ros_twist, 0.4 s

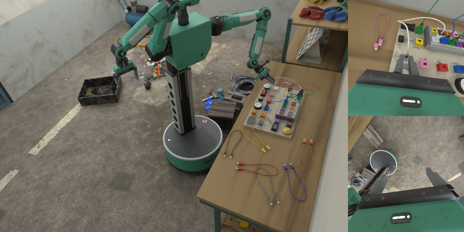R 262 -537 510, 0 0 -100, 0 -100 0, 110. L 432 512 96, 70 40 -59, 50 -87 0, 15. Base. Camera 1621 -906 1471, -66 31 -68, 52 85 -12

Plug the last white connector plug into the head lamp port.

right_twist: {linear: {x: 0.000, y: 0.000, z: 0.000}, angular: {x: 0.00, y: 0.00, z: 0.00}}
right_gripper: {position: 0.110}
left_twist: {linear: {x: 0.007, y: 0.005, z: -0.040}, angular: {x: 0.00, y: 0.00, z: 0.00}}
left_gripper: {position: 0.000}
cmd_vel: {linear: {x: 0.000, y: 0.000}, angular: {z: 0.000}}
